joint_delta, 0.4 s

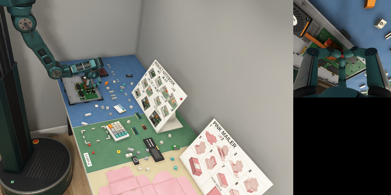R joints -33 16 83 40 -104 87, 359 266 27, 0 0 -100, 70 -71 0, 8, tips 0 -12 135, 11 6 135, -10 6 135. Torso joints 755. Base. Camera 730 -1209 1139, 1 79 -61, 99 9 14

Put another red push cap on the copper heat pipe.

R500500488498509492492t500503498i495497497m506497497 B500500500
